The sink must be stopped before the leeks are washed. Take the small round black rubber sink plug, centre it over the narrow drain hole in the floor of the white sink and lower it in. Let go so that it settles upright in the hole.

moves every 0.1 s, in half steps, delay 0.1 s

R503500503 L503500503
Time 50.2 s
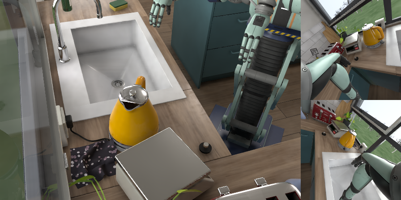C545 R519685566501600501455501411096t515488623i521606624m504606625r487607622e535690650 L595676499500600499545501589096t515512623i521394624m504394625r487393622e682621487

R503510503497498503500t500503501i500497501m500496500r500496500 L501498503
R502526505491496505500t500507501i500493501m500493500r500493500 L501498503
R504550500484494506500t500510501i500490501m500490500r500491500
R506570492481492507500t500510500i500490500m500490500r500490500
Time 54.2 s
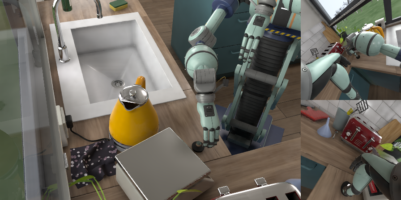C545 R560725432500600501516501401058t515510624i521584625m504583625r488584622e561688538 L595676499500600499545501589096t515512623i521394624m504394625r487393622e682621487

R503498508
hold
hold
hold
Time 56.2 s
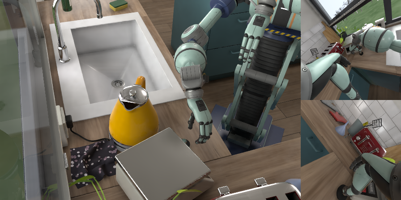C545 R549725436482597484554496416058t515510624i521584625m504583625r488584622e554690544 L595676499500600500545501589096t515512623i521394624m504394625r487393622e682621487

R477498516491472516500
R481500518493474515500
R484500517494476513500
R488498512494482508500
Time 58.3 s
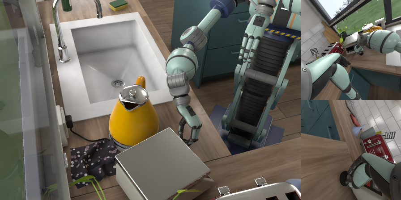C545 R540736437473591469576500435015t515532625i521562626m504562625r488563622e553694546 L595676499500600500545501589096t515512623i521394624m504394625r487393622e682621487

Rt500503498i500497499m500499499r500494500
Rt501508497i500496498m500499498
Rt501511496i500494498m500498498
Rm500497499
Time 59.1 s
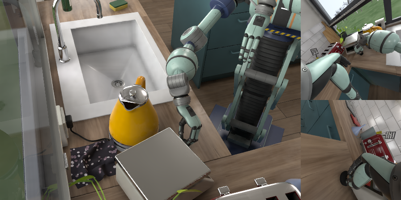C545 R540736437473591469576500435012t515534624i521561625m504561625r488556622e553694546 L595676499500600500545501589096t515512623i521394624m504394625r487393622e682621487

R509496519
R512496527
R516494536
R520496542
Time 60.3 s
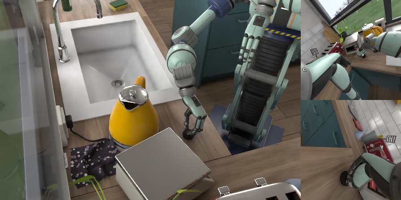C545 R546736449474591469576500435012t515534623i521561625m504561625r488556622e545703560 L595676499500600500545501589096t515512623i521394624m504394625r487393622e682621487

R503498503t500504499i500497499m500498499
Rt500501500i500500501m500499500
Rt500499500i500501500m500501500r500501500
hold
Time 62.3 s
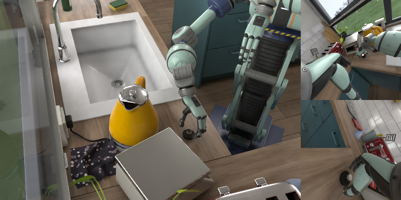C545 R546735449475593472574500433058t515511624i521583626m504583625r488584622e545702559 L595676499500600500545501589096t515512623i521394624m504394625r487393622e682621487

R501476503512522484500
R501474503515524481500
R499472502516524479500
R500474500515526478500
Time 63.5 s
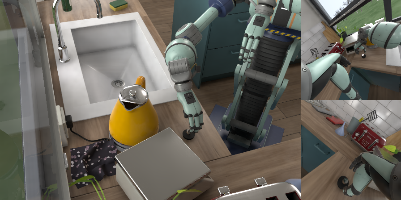C545 R545726449500600500543500410058t515511624i521583626m504583625r488584622e548692550 L595676499500600500545501589096t515512623i521394624m504394625r487393622e682621487

hold
hold
R502510505t500505500i500497500m500497500r500497500
R500524504t500508500i500493500m500493500r500493500
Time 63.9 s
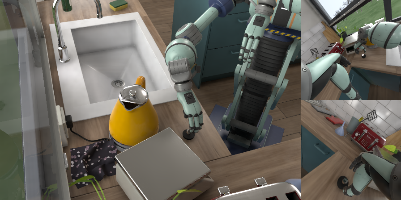C545 R545726449500600500543500410056t515512624i521583626m504582625r488583622e548692550 L595676499500600500545501589096t515512623i521394624m504394625r487393622e682621487

R501538503t500511500i500490500m500490500r500490500
R501542503t500511500i500489500m500489500r500489500
R503538503t500510500i500489500m500489500r500489500
R504528506t500509500i500490500m500490500r500490500
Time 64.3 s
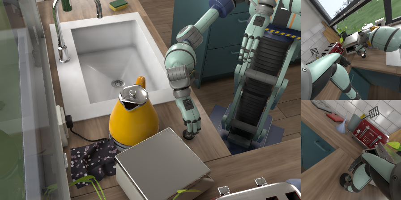C545 R545735448500600500543500410029t515525624i521569626m504569625r488570622e550696550 L595676499500600500545501589096t515512623i521394624m504394625r487393622e682621487

R504518506t500509500i500490500m500490500r500490500
R504508506t500509500m500495500r500494500
Rt500502500i499494500m500495500r500494500
Rt500501499i499497499m501499499r500494500
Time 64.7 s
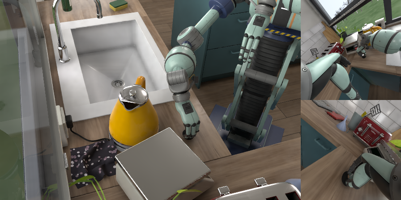C545 R545738448500600500543500410014t515532625i522561626m503561626r487561622e550697550 L595676499500600500545501589096t515512623i521394624m504394625r487393622e682621487

R502498505t501506498i499495498m501498499
Rt502513496i500493497m500498498
hold
Rt501513496i500492498m500496499r500498500
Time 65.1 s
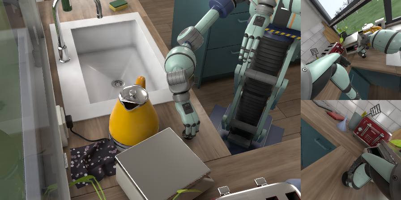C545 R545738448500600500543500410012t515533624i521559625m504560625r487555622e550697550 L595676499500600500545501589096t515512623i521394624m504394625r487393622e682621487

hold
Rt501507498i499494498
Rm500497499
R504496506t501508498
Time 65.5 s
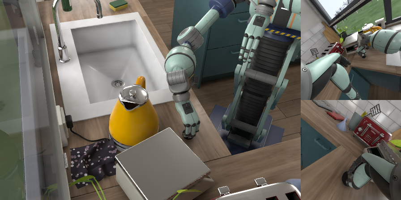C545 R545738448500600500543500410011t515533624i521559625m504559625r487553622e550697550 L595676499500600500545501589096t515512623i521394624m504394625r487393622e682621487

R504484506
R502468505
R500446509
R498432514
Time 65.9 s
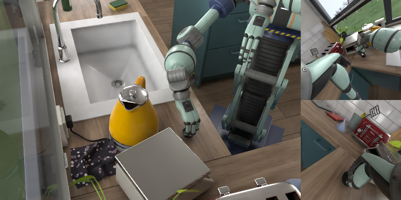C545 R545734448500600500543500410011t515533624i521559625m504559625r487553622e550696550 L595676499500600500545501589096t515512623i521394624m504394625r487393622e682621487

R493434521
R492444523
R495468515
R500486509
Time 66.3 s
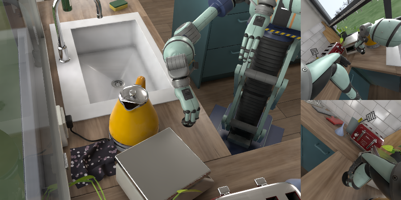C545 R543722451500600500543500410011t515533624i521559625m504559625r487553622e547692552 L595676499500600500545501589096t515512623i521394624m504394625r487393622e682621487

hold
hold
R496498522500506500500
R488496545500512500500e483508523
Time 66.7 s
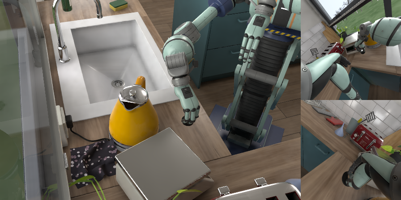C545 R543721452500600500542500409011t515533624i521559625m504559625r487553622e546692552 L595676499500600500545501589096t515512623i521394624m504394625r487393622e682621487

R479496570500518500500e467516548
R476494586500522500500t501510497i500494498
R472494599500526500500t501511497i500493498
R471494606500530500500t501512496i500492498m501497499
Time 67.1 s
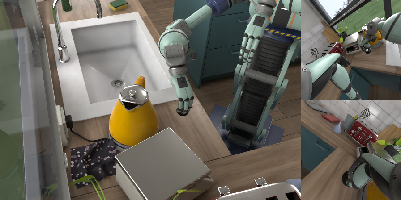C545 R538721466500600500529500404011t515533624i521559625m504559625r487553622e538696565 L595676499500600500545501589096t515512623i521394624m504394625r487393622e682621487

R469494605500530500500
R466494608500530500500t501513496i499491497m500496498
R463496604501528498500m500495498
R459496604501528498500
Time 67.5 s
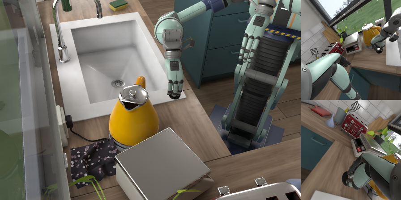C545 R531720488499600499508500400010t515533624i521559626m504559625r487553622e530700588 L595676499500600500545500589096t515512623i521394624m504394625r487393622e682621487

R453496602501530498500
R450496600500530500500
R447496597500528500500
R442496597500528500500
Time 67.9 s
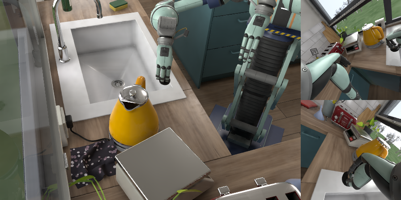C545 R521719508500600499487499401010t515533624i521559626m504558625r487553622e526696610 L595676499500600500545500589096t515512623i521394624m504394625r487393622e682621487

R438498592501530498500
R431498592503530499500
R425500591502530501500e502432563
R423502590502530501500e505412557
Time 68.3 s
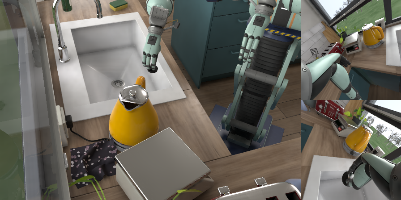C545 R508719526500600500467500406010t515533624i521559626m504558625r487553622e525684631 L595676499500600500545501589096t515512623i521394624m504394625r487393622e682621487

R424508588502530501500
R426512585499528502500
R429522577499528502500e507448508
R431530574499528502500e503478499
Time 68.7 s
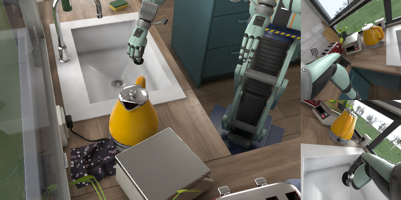C545 R491722543500600501447501415010t515533624i521559626m504558625r487553622e528656643 L595676499500600500545501589096t515512623i521394624m504394625r487393622e682621487

R436548572499528502500e496516498
R440560567499528502500e491538496
R447572562500528500500
R454580558500528500500
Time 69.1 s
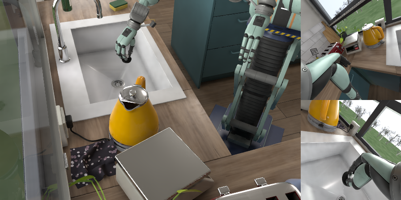C545 R476735558501600500429501430010t515533624i521559626m504558625r487553622e530649644 L595676499500600500545501589096t515512623i521394624m504394625r487393622e682621487

R459586551499526502500
R462588549501524503500
R467594544501516503500
R473596540
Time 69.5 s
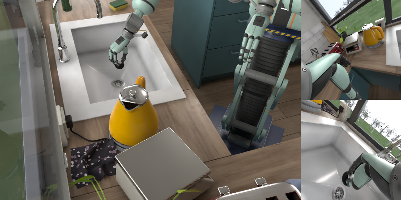C545 R468751567500600501419501442010t515533624i521559626m504558625r487553622e528656643 L595676499500600500545501589096t515512623i521394624m504394625r487393622e682621487

R480588533
R486576525500500500500
R493556515
R499540511
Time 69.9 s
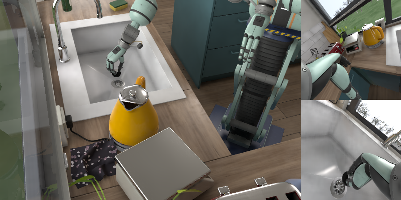C545 R464770572501600501418501443010t515533624i521559626m504558625r487553622e527674641 L595676499500600500545501589096t515512623i521394624m504394625r487393622e682621487

R501522507
R502512505
hold
R503498503499500502500
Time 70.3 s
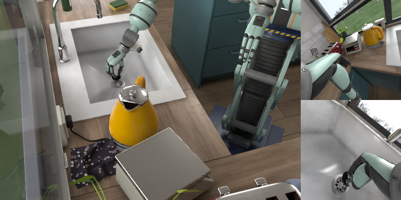C545 R463774573501600501418501443010t515533624i521559626m504558625r487553622e527677641 L595676499500600500545501589096t515512623i521394624m504394625r487393622e682621487

hold
hold
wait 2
R506498505
hold
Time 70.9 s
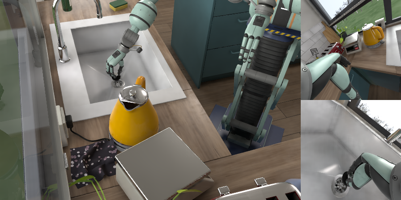C545 R463774573500600500418501442010t515533624i521559626m504558625r487553622e527677641 L595676499500600500545501589096t515512623i521394624m504394625r487393622e682621487

hold
hold
R505500504
R506504505
R506508505
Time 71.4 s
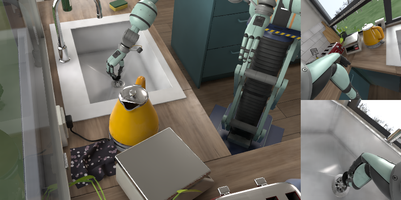C545 R463774573500600500418501442010t515533624i521559626m504558625r487553622e527677641 L595676499500600500545501589096t515512623i521394624m504394625r487393622e682621487

R508508506
R508508506t502513496m500497499
R508508506
R508510506
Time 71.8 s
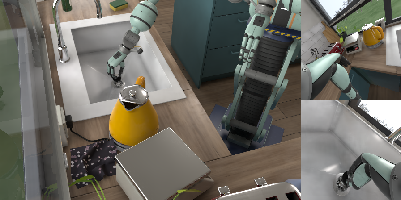C545 R464777573500600500418501442010t515533624i521559626m504558625r487553622e528679641 L595676499500600500545501589096t515512623i521394624m504394625r487393622e682621487

R508510506
R508510506
R506508505t501508498i500494498m500498500
R506508505
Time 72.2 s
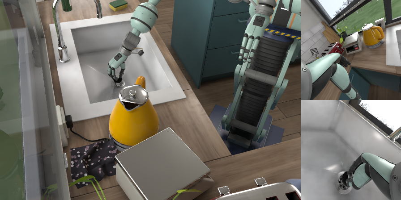C545 R465779573501600500418501442010t515533624i521559626m504558625r487553622e528680641 L595676499500600500545501589096t515512623i521394624m504394625r487393622e682621487

R506508505
R506510505
R506510505
R506508505
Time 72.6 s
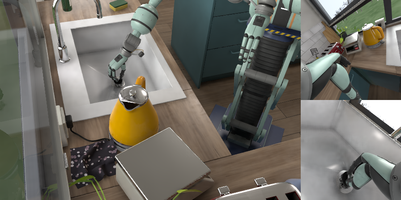C545 R465781574500600500418501442011t515533624i522559625m504558625r487553622e528682641 L595676499500600500545501589096t515512623i521394624m504394625r487393622e682621487

R504508506
R505510504
R505510504
R505510504
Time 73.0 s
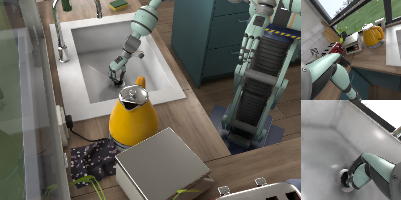C545 R466784574501600500418501442011t515533624i522559625m504558625r487553622e528685640 L595676499500600500545501589096t515512623i521394624m504394625r487393622e682621487

R505508504
R505508504
R505510504
R505510504
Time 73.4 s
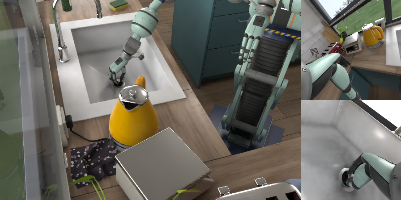C545 R466786574500600500418500442011t515533624i522559626m504558626r487553622e529687640 L595676499500600500545501589096t515512623i521394624m504394625r487393622e682621487

R505496504
Rt502510497i499494498m500498499 L499500502
R505498504t502511497i499493498
hold
